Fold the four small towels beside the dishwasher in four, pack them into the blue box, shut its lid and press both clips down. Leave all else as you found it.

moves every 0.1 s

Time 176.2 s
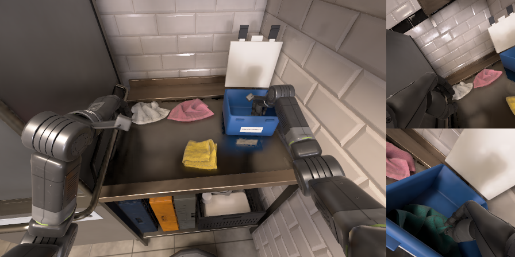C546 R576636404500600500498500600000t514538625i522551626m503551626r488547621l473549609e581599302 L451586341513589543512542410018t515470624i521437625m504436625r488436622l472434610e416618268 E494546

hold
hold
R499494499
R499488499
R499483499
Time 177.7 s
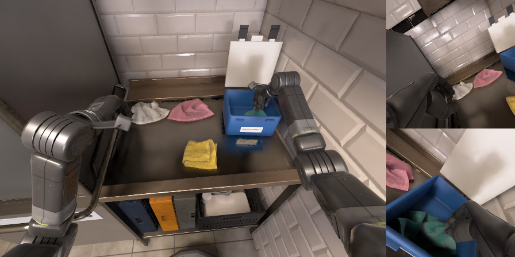C546 R575624403500600500498500600000t514538625i522551626m503551626r488547621l473549609e582595304 L451586341513589543512542410018t515470624i521437625m504436625r488436622l472434610e416618268 E494546

Re495501501
R500498499e489503501
Re485505502
Re484505502
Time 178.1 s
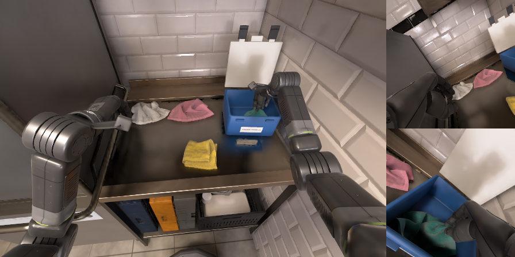C546 R575624404500600500498500600000t514538625i522551626m503551626r488547621l473549609e578597305 L451586341513589543512542410018t515470624i521437625m504436625r488436622l472434610e416618268 E494546

hold
hold
hold
hold
hold
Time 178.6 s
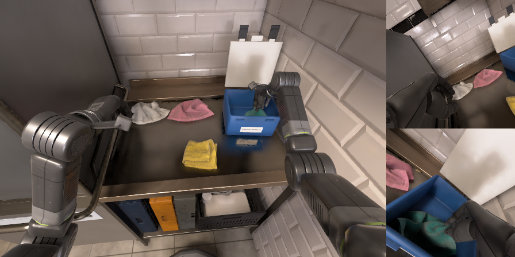C546 R575624404500600500498500600000t514538625i522551626m503551626r488547621l473549609e575598305 L451586341513589543512542410018t515470624i521437625m504436625r488436622l472434610e416618268 E494546

R498489498502500500500
R497478496505500500500
R497470495507500501500
R497465494509499501500
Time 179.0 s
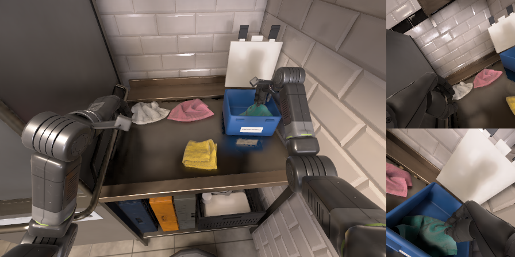C546 R574614403499600508498492600000t514538625i522551626m503551626r488547621l473549609e576599304 L451586341513589543512542410018t515470624i521437625m504436625r488436622l472434610e416618268 E494546

R496462495510499500500
R496462495509499500500
R496462495509499500500 L499499499
R496462495509499501500
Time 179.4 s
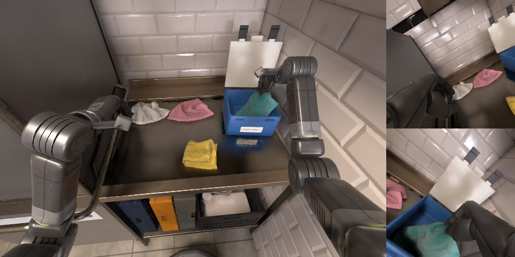C546 R572598401499597523496477597000t514538625i522552626m503551626r488547621l473549609e578600303 L451586341513589543512542410018t515470624i521437625m504436625r488436622l472434610e416618268 E494546

R496463494509499501500
R496462494509499500500
R494463493510499500500
R492463491510498501500e496500501
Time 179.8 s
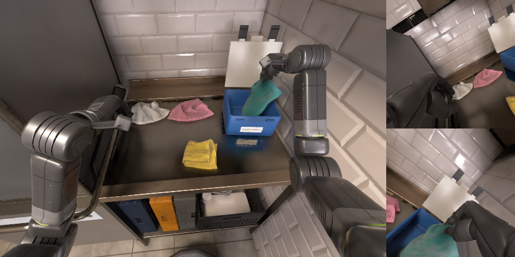C546 R570582399498593537495463593000t514538625i522552626m503551626r488547621l473549609e578599303 L451586341513589543512542410018t515470624i521437625m504436625r488436622l472434610e416618268 E494546

R490465489510497501500
R488465487511497501500
R487467485511497501500
R487468485510497502500
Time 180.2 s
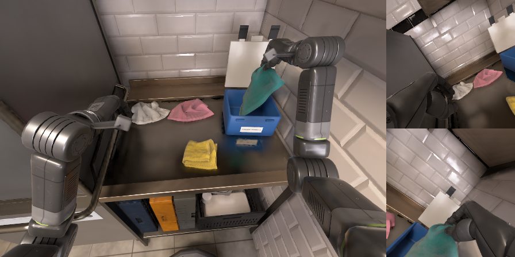C546 R565567395494586551492449585000t515539625i522552626m503551626r488547621l473549609e577600303 L451586341513589543512542410018t515470624i521437625m504436625r488436622l472434610e416618268 E494546

R488467485510497502500
R487467485511497501500
R487467485511496501500
R487468485510496501500
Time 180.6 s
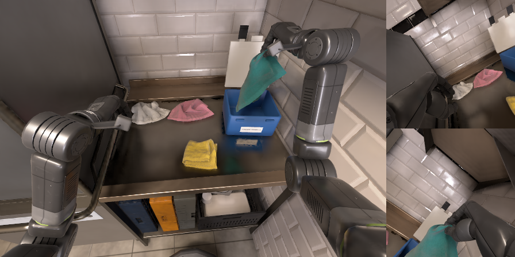C546 R559553389490576564489435576000t515539625i522552626m503551626r488547621l473549609e576599304 L451586341513589543512542410018t515470624i521437625m504436625r488436622l472434610e416618268 E494546

R486470485510497501500
R483473484510496502500
R479479484508495502500i496475488
R476486484505495501500
